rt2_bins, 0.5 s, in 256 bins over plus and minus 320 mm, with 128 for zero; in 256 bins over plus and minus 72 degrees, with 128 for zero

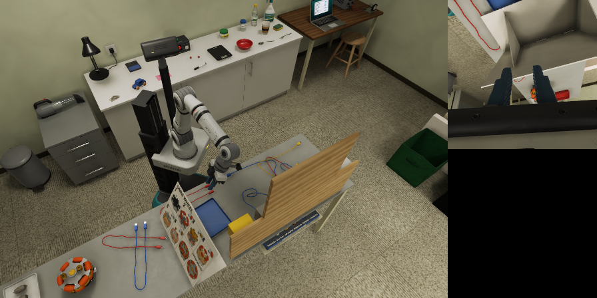R 384 -360 356, -34 -32 -88, 59 -80 7, 28. Base. Camera 675 -973 1481, -21 59 -78, 95 33 -1

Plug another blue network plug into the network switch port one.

0 84 99 129 130 131 67 191 128 128 128
